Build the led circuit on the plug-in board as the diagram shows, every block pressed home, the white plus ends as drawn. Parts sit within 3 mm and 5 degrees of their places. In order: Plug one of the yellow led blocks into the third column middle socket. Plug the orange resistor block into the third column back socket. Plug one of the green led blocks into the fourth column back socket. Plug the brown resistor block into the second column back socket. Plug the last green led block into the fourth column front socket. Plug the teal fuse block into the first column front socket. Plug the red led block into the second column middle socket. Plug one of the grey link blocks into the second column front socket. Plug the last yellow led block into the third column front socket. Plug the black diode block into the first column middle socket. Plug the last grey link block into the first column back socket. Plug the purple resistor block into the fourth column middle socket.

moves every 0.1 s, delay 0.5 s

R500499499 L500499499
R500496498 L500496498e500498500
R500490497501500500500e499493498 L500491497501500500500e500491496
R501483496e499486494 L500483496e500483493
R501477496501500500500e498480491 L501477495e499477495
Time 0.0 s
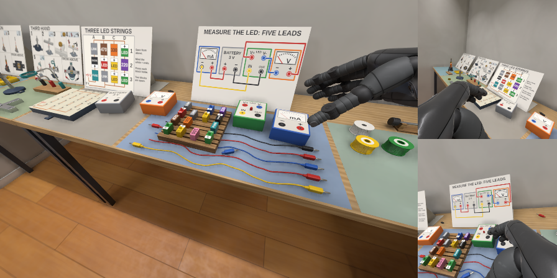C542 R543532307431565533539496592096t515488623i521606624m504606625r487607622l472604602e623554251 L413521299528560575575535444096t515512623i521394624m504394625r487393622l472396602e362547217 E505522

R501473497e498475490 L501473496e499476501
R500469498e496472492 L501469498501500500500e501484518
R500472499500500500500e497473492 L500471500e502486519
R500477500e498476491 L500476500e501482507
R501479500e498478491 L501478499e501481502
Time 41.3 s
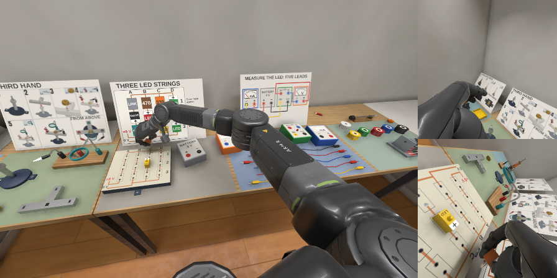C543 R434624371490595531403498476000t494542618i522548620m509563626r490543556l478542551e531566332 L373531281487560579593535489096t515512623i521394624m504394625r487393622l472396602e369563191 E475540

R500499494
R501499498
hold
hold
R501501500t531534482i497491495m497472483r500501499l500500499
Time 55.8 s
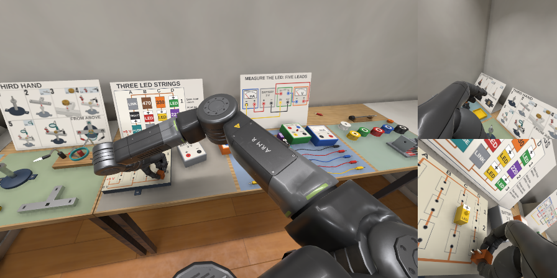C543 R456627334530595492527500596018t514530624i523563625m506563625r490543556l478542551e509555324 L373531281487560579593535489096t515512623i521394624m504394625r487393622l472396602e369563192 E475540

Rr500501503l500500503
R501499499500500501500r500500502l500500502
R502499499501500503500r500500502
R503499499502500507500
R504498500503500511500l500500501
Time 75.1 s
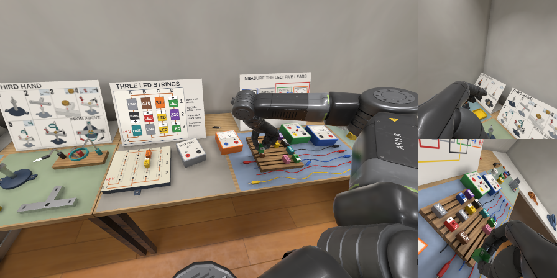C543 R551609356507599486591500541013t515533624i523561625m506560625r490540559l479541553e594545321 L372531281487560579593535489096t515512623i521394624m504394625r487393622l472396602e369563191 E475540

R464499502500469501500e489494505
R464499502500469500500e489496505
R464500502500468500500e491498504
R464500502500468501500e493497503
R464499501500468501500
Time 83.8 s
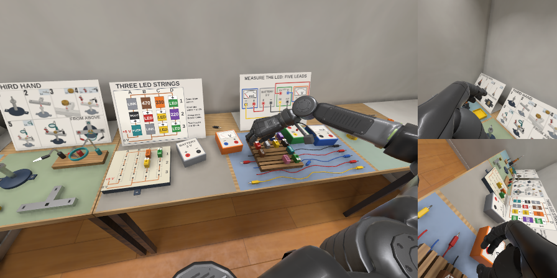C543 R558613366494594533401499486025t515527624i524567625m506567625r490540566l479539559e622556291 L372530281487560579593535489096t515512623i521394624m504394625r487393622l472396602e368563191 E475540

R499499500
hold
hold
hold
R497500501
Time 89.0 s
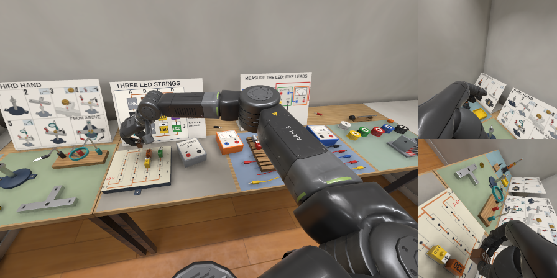C543 R428612359495594533401501484013t515532624i524559625m506560624r490543556l478542551e528555332 L373531281487560579593535489096t515512623i521394624m504394625r487393622l472396602e369563191 E475540

hold
hold
hold
hold
hold
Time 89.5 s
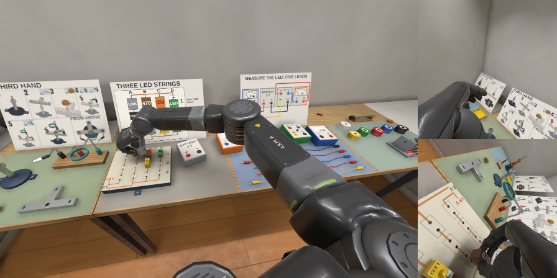C543 R424623359495594534401500484013t515532624i524559625m506560624r490543556l478542551e524562331 L373531281487560579593535489096t515512623i521394624m504394625r487393622l472396602e369563191 E475540

R503498499
hold
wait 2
R500499500499502502500
R499500501498503503500
R500501501
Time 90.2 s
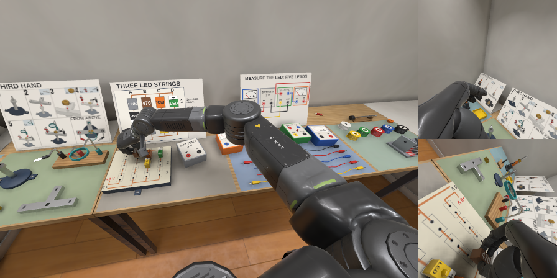C543 R424623359495594534401500484013t515532624i524559625m506560624r490543556l478542551e525562331 L373531281487560579593535489096t515512623i521394624m504394625r487393622l472396602e369563191 E475540

R501502500500501501500
R501503499
R501504499
R501506500
R501508499
R502507499
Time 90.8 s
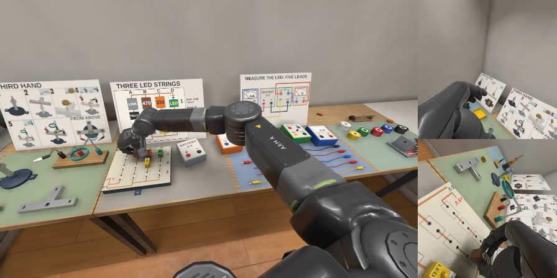C543 R424624359493594532401497486013t515532624i524559625m506560624r490543556l478542551e525563331 L373531281487560579593535489096t515512623i521394624m504394625r487393622l472396602e369563191 E475540

hold
R503505500
hold
Rt502519493i497488495
R503507500t504532485i496481491m500485493r500500501l500499501
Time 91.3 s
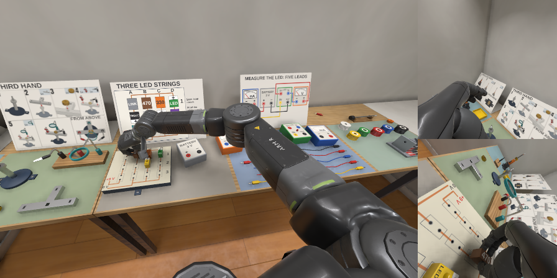C543 R423626359492594533401497487013t514532624i524559625m506560624r490543556l478542551e524564331 L373531281487560579593535489096t515512623i521394624m504394625r487393622l472396602e369563191 E475540

R503510500t508546472i495473486m499478487
R503513500t508547471m498477487
R503514499t509547471i496472486r500500499e498504499
R503517499l501501499
R504521499499500499500t509548470i495474487
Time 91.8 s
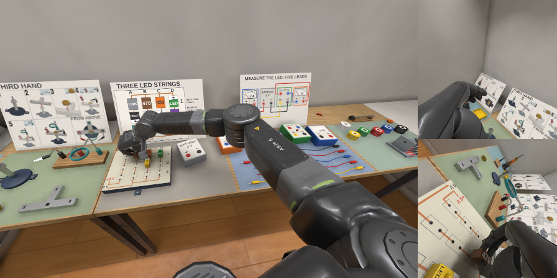C543 R423626359492594533401497487012t514532624i523558625m506560624r490543556l478542551e524564331 L373531281487560579593535489096t515512623i521394624m504394625r487393622l472396602e369563192 E475540

R504522500
R504522500
hold
hold
hold
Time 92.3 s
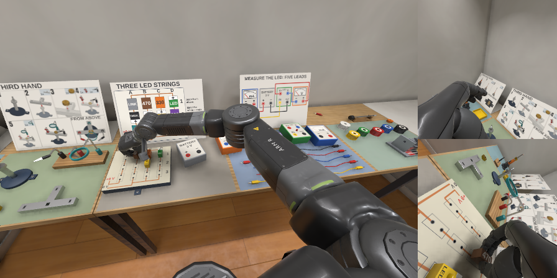C543 R423627360491594534401496487011t514533623i523558625m507559623r490543556l478542551e524565332 L373531281487560579593535489096t515512623i521394624m504394625r487393622l472396602e368563192 E475540

R503519500
R503521500
hold
R503521500
hold
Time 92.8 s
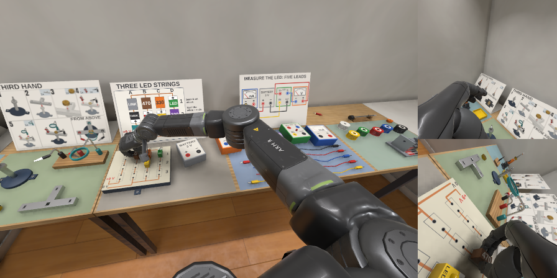C543 R423629360491594534401495487011t514532623i524558625m507559623r490543556l478542551e524565332 L372531282487560579593535489096t515512623i521394624m504394625r487393622l472396602e368563192 E475540

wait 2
R502513500
R501506500t506539480i496480491m498483492
R501505500t502514496i499493498m499494498
R501504500t499500500i500501500m499500500
R502503500t499499500m498501500
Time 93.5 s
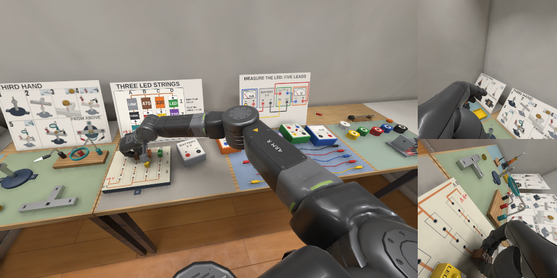C543 R423629360491594534401495487011t514532623i524558625m507559623r490543556l478542551e523566332 L372530282487560579593535489096t515512623i521394624m504394625r487393622l472396602e368563193 E475540

R502500500i500502500m499502500
R502486500t500499499i500502500m500502500
R503472500t501496499i500506500m500506500r500499501l500499501
R509461500t501496500i500506500m499507501r500499502e511475505
R518461499500502500500t501498501m499504501r500498506l501498505
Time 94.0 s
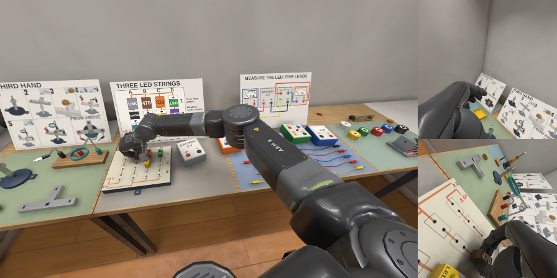C543 R424629359493594533401497487015t513529624i524559625m508560624r490543556l478542551e524565331 L373531281487560579593535489096t515512623i521394624m504394625r487393622l472396602e369563192 E475540

R533470500499506500500t501500501r500499504l500499504
R546483500499511500500m499499501r500499507l500499506
R558493500499519499500
R562497500498526499500r500499503l501499503
R561499500498531500500t500501500r500500501
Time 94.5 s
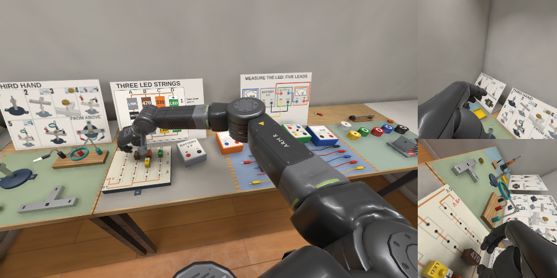C543 R427617359493594533401497488026t514526624i524566625m507567624r490542559l478541553e529557333 L373531281487560579593535489096t515512623i521394624m504394625r487393622l472396602e369563191 E475540

R559499500498533500500r500500501
R557499500498534500500l500500501e535496497
R557499501498535500500
R557500501498535501500
R558500501498534501500
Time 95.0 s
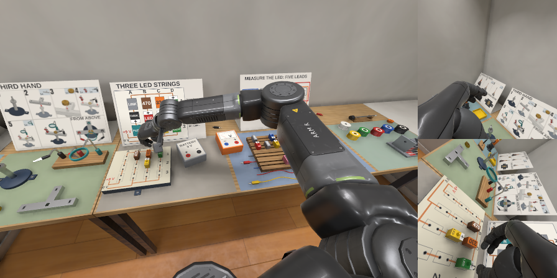C543 R453613359504595531402497522025t515526624i524567625m506566625r490540565l479539559e552550335 L373531281487560579593535489096t515512623i521394624m504394625r487393622l472396602e369563191 E475540

R558500502498533500500e527500494
R559500502498534500500e526498493
R559500502498534501500e525500492
R558500502498534501500e525501491
R559500502498534501500
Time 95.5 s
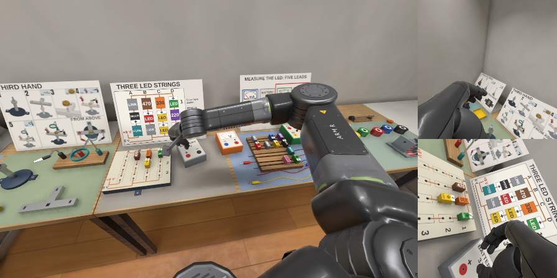C543 R481613359518596522430497572025t515527624i524567625m506566625r490540566l479539560e568551333 L372531282487560579593535489096t515512623i521394624m504394625r487393622l472396602e369563191 E475540

R559499502499534501500
R559500501499534501500
R559500501499534501500
R559500501499534501500e525501485
R559500501499534501500e527500483
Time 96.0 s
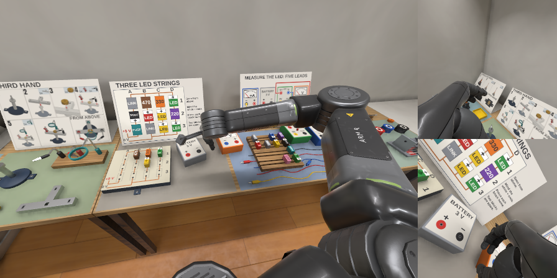C543 R510612360523597507480498598025t515527624i524567625m506566625r490540566l479539560e582550328 L372530281487560579593535489096t515512623i521394624m504394625r487393622l472396602e369563191 E475540

R559500501500534501500e526501482
R559500501500533501500e525503481
R560500501501533501500e524503480
R560499501501533501500
R559499501501533501500
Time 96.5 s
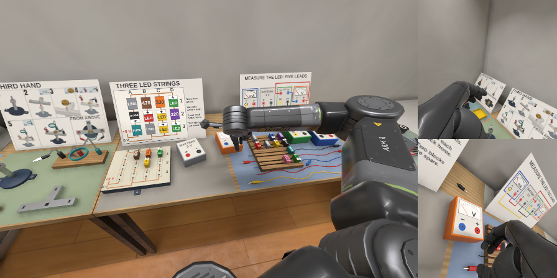C543 R539612360520598493538499593025t515527624i524567625m506566625r490540566l479539560e596552321 L372530281487560579593535489096t515512623i521394624m504394625r487393622l472396602e369563191 E475540

R559499501501533501500
R562500500501532500500
R564500500501530500500
R560503500501522500500
R553508500501515500500
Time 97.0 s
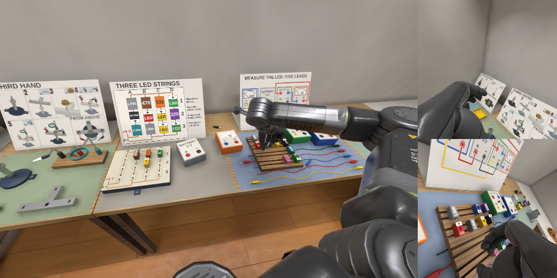C543 R568612360510598486582500558025t515527624i524567625m506566625r490540566l479539560e608553311 L372530281487560579593535489096t515512623i521394624m504394625r487393622l472396602e368563191 E475540

R536516500501507500500
R520520500
R508514500500500499500
hold
R499500500
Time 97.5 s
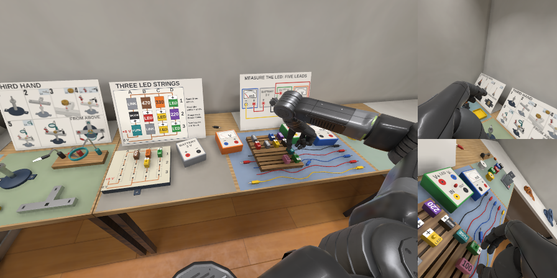C543 R597614360502599484599500517024t515527624i524567625m506566625r490540566l479539560e617555300 L372530281487560579593535489096t515512623i521394624m504394625r487393622l472396602e368563191 E475540

R498499500500500500500
hold
R499503500
R498510500500499500500
R498516500
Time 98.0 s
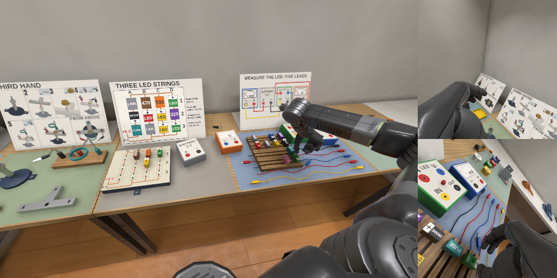C543 R603619360502599484599500515024t515527624i524567625m506566625r490540566l479539560e618556298 L372530281487560579593535489096t515512623i521394624m504394625r487393622l472396602e368563191 E475540

R498519500
R499518500
R499514500
R499508500t500504500i500495500m500495500
hold
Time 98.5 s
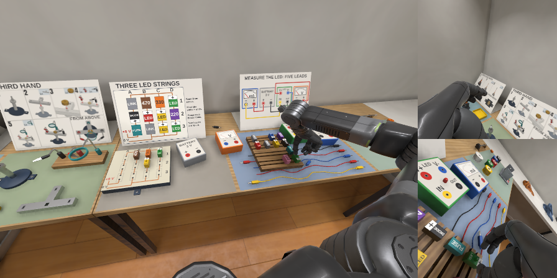C543 R602623360502599484599500515024t515527624i524567625m506566625r490540566l479539560e617556299 L372530281487560579593535489096t515512623i521394624m504394625r487393622l472396602e368563191 E475540

R500501500t500504500i500495500m500495500
Rt500504500i500495500m500495500
Rt500499500i500495500m500495500
Rt501504499i499498499m500498499
R499492500t502514496i499496498m500495497r500500497l500500498
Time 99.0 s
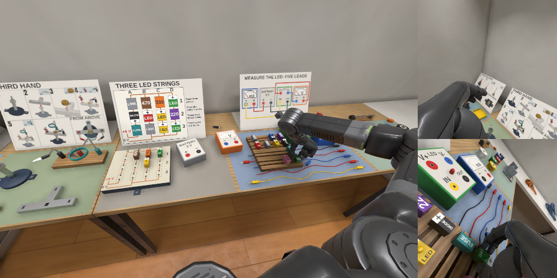C543 R602629360502599484599500515018t515530624i524563625m506563625r490540566l479539560e616557301 L372530281487560579593535489096t515512623i521394624m504394625r487393622l472396602e368563191 E475540

R499480500t503523492i498493497m500493496l501500497
R496468500t502523491i498490496m499491495r500500497
R490461498t502522492i498489496m499489495r500500497l501501497
R478464497500497500500i499488496
R465475495500493500500r500500497l500500498e495494509
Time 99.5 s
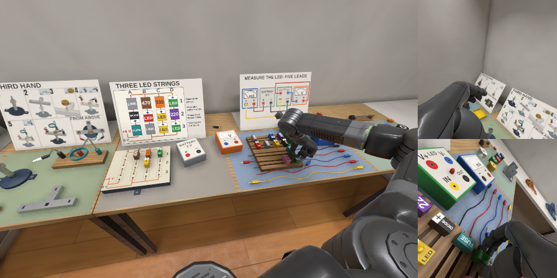C543 R602629360502599484599500515014t515531624i524560625m506560625r490540565l479539559e617557300 L372530281487560579593535489096t515512623i521394624m504394625r487393622l472396602e368563191 E475540

R453487493500486500500r500500497l500500498e492494512
R447494492500478500500
R446499490499471500500r500501497l500501498
R449500491499468500500
R453500491500467500500
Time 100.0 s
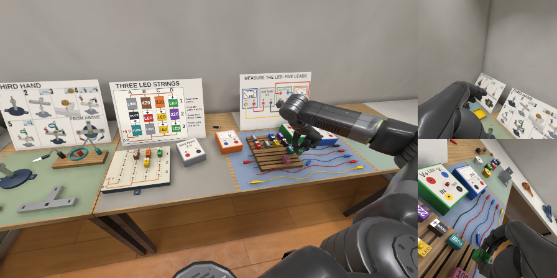C543 R594614359503599485598500520013t515533624i524560625m506560625r491540561l479540555e617555300 L372530281487560579593535489096t515512623i521394624m504394625r487393622l472396602e368563191 E475540

R454499491500467501500r499501499l500501499
R454499490500467501500
R454499491500468500500
R455500491500468500500r500501499l500501499e491495511
R454500491500467501500
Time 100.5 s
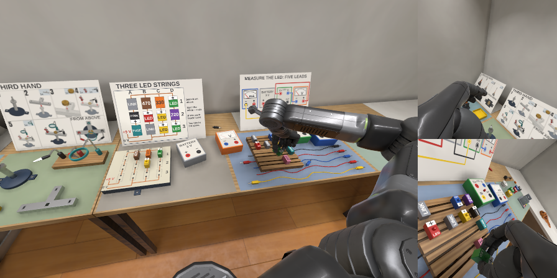C543 R570613355510599488579500562013t515533624i524560625m506560625r491541557l479541552e613554306 L372531281487560579593535489096t515512623i521394624m504394625r487393622l472396602e368563191 E475540

R455499491500467501500
R455499491500468500500
R455500490500468500500
R455500491500468501500
R455499491500468501500
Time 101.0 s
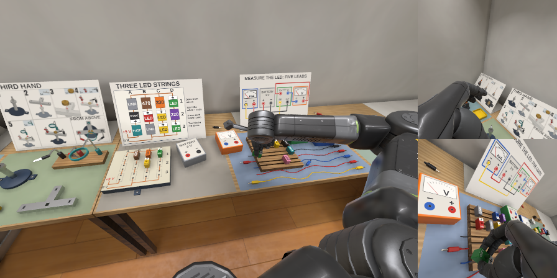C543 R547612350515599495533500594013t515533624i524560625m506560625r490542556l478542551e608553311 L372530281487560579593535489096t515512623i521394624m504394625r487393622l472396602e368563191 E475540

R456499492500468501500e486496511
R455499492500467500500
R456499492500467500500
R456499492499467501500
R456500493499468501500
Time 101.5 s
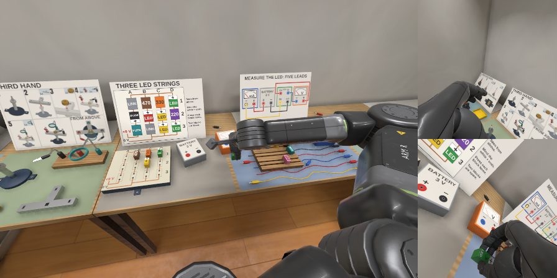C543 R525612346516599504479500598013t515533624i524560625m506560625r490543556l478542551e601553317 L372530281487560579593535489096t515512623i521394624m504394625r487393622l472396602e369563191 E475540

R456500494500468501500
R455499494500468501500e477495513
R456499494500468501500e474493513
R456499495500468501500e472493513
R456500496500468500500
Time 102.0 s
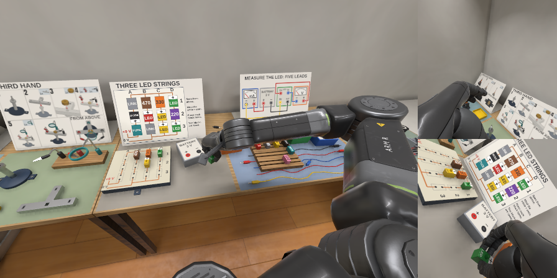C543 R503612342512599511430501571013t515533624i524560625m506560625r490543556l478542551e593552323 L372530281487560579593535489096t515512623i521394624m504394625r487393622l472396602e369563191 E475540

R454498497500467501500
R451500497500469501500
R447501498500474501500
R449506498500481500500
R459514499500490500500e458509506
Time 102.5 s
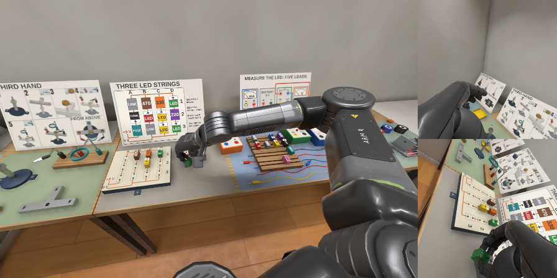C543 R480613340504599515403501523013t515533624i524560625m506560625r490543556l478542551e579549330 L372531281487560579593535489096t515512623i521394624m504394625r487393622l472396602e369563191 E475540

R476522500500496501500e472511503
R490525500
R499520500
hold
R501502499
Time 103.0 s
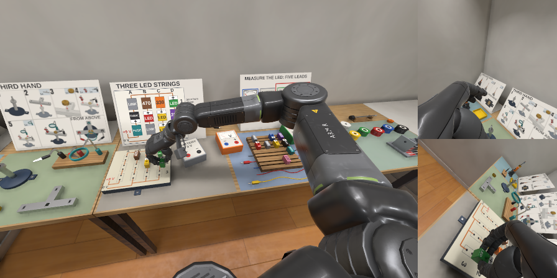C543 R455615339499599515401501485013t515533624i524560625m506560625r490543556l478542551e556551335 L372531281487560579593535489096t515512623i521394624m504394625r487393622l472396602e369563191 E475540

hold
R501499499
hold
R502499500500499501500
R502500499500498502500t501521493
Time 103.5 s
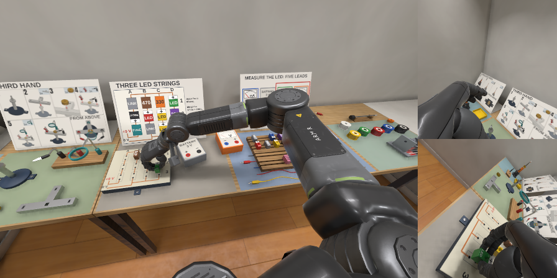C543 R452623339497599515401500484013t515533624i524560625m506560625r490543556l478542551e552555335 L373530281487560579593535489096t515512623i521394624m504394625r487393622l472396602e369563191 E475540

R502504499
R502508499
R502510500
R501509500
R502507500
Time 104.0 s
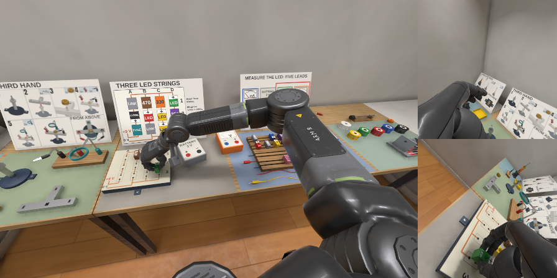C543 R452623338496599515402499483013t515532624i524560625m506560625r490543556l478542551e553556335 L373530281487560579593535489096t515512623i521394624m504394625r487393622l472396602e369563191 E475540

hold
hold
hold
hold
R502506499t505534484i496482492m499483491r500500501l501499501
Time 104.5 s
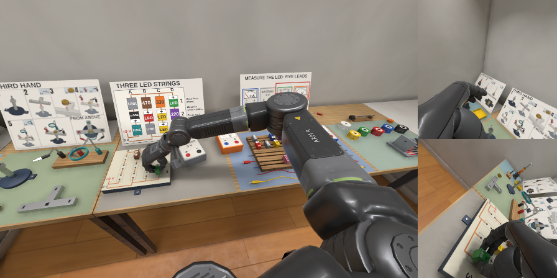C543 R452626339495599515402498482012t514532624i524560625m506560625r490543556l478542551e553558336 L372530281487560579593535489096t515512623i521394624m504394625r487393622l472396602e369563192 E475540

R502511499t508548470i495474487m498475485
R502514500t508549469
R503517500i496473487m498475485r500501499l500500499
R503520500t509548468i496474487
R503522500
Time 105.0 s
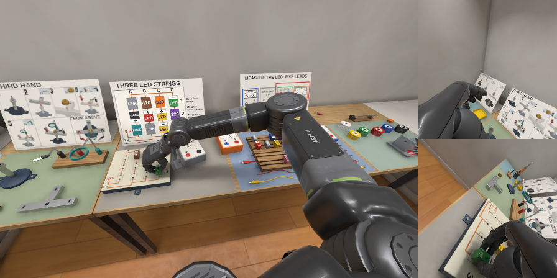C543 R452627338495599515402498482012t514532624i523559625m506559625r490543556l478542551e553558335 L373530281487560579593535489096t515512623i521394624m504394625r487393622l472396602e369563192 E475540

R503520500
hold
hold
hold
hold
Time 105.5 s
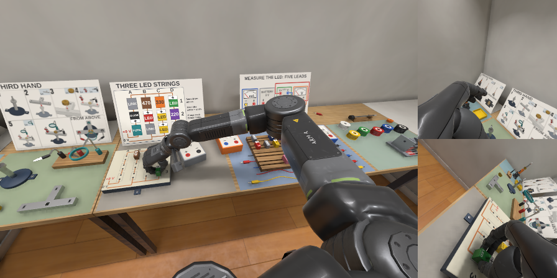C543 R452629339494599516402497482011t514533623i524559625m507559624r490543556l478542551e552560336 L372530281487560579593535489096t515512623i521394624m504394625r487393622l472396602e368563192 E475540

R503511500
R502504500t506539480i497480491m498481490e498497500
R501503500t502515495i499493497m499493497
R502502499t499500500i498501500m499500500
Rt498500499m499501500
R502498500t499499500i498502500m500502500
R502488500t500499500i499502500m500502500
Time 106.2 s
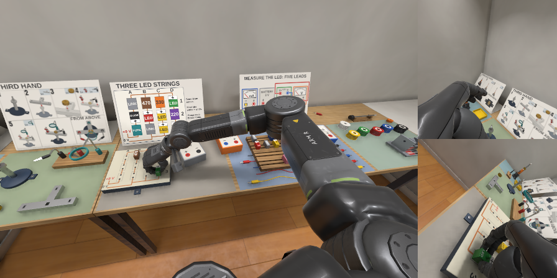C543 R452629339494599516402497482011t515533623i524559625m507559624r490543556l478542551e552559336 L372530281487560579593535489096t515512623i521394624m504394625r487393622l472396602e368563192 E475540

R503476500t500495500i499505500m500505500r500499501l500499501
R509469501t501497500i500505500m500505500r500499502
R519471501r500498506l500499504
R535480503t501500501r500499504e534488496
R549488505r500499507l501499506e547492492
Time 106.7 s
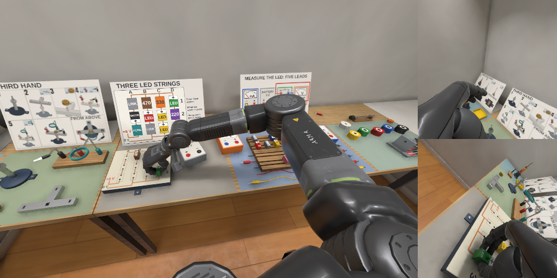C543 R453629338496599515402498482017t514530623i524562625m507562625r490543556l478542551e553558335 L373531281487560579593535489096t515512623i521394624m504394625r487393622l472396602e369563191 E475540

R562495508501500500500e557497487
R566498509502500500500r500499503l501499504e562500481
R568500510502501500500r500500502e560502476
R568499511502501500500m500500501l500500501
R568500512502501500500
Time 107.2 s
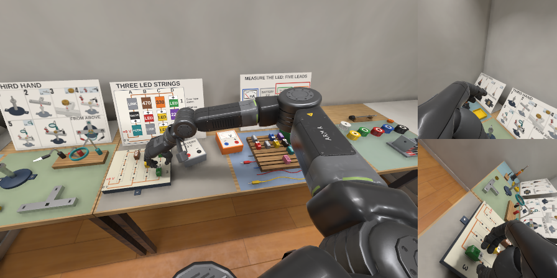C543 R462617339495599515402498482026t515526624i524567625m507567625r490541561l478540555e567552334 L373531281487560579593535489096t515512623i521394624m504394625r487393622l472396602e369563191 E475540

R568500514503500500500
R567500515503500499500
R567500516503500499500
R567500516502501500500
R566500517502501500500
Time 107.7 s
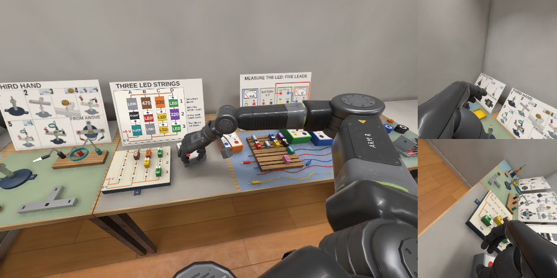C543 R494616344495598519401498483025t515527624i524567625m507567625r490540566l479539560e596554321 L372530281487560579593535489096t515512623i521394624m504394625r487393622l472396602e369563191 E475540

R565500518503501500500
R566500518503500499500
R566500518503500499500
R566500518
R565500518503500500500
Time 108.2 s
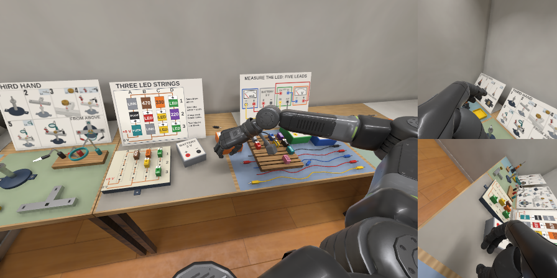C543 R527616352495597524401498484025t515527624i524567625m507567626r490541566l479539560e616556302 L372530281487560579593535489096t515512623i521394624m504394625r487393622l472396602e368563191 E475540

R565500518503501500500
R566500518503501500500e504502490
R564500517e502504496 Le501499500
R559501515502500499500
R550501514
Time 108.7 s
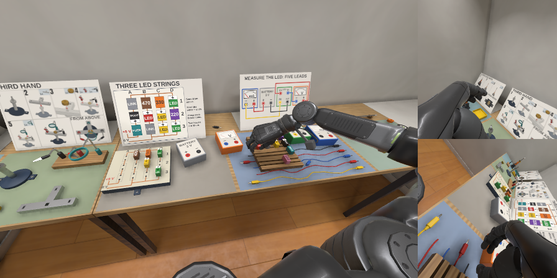C543 R560616361495596528401499485025t515527624i524567625m507567626r490541566l479539560e623555289 L372530281487560579593535489096t515512623i521394624m504394625r487393622l472396602e368563191 E475540

R537508509
R524510507
R511508503
hold
R500499500
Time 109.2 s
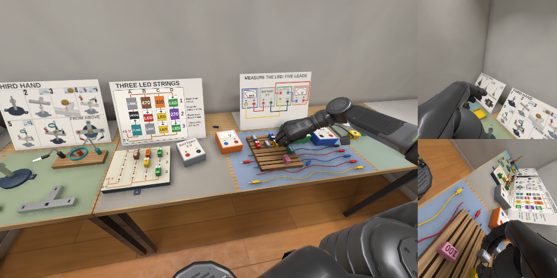C543 R591616370494595532401499485025t515527624i524567625m507567626r490541566l479539560e624556287 L372530281487560579593535489096t515512623i521394624m504394625r487393622l472396602e368563191 E475540

hold
hold
hold
hold
R497500501
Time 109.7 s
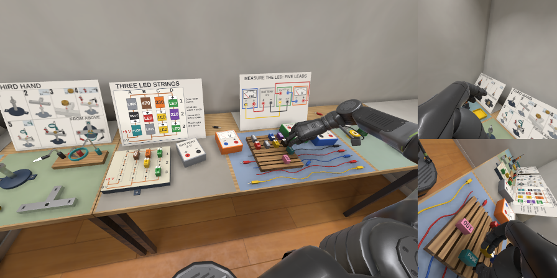C543 R600620372495595532401500485025t515527624i524567625m507567626r490541566l479539560e623556290 L372530281487560579593535489096t515512623i521394624m504394625r487393622l472396602e368563191 E475540

hold
R497500500
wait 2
R500506500500499500500
R501513500500498500500
R501519500
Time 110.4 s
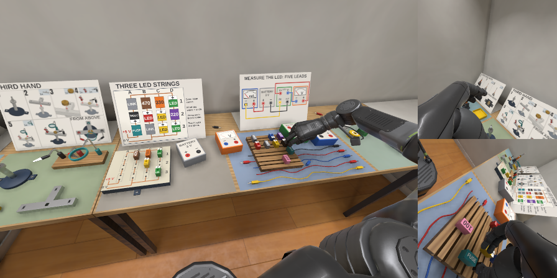C543 R600620372495595532401500485025t515527624i524567625m507567626r490541566l479539560e623556290 L372530281487560579593535489096t515512623i521394624m504394625r487393622l472396602e368563191 E475540

R500519500
R499515500
R499510500t500503500i500499501m500496500
R499505500t500505500i500496501m500494500
R499502500t500505500i500495500m500494500
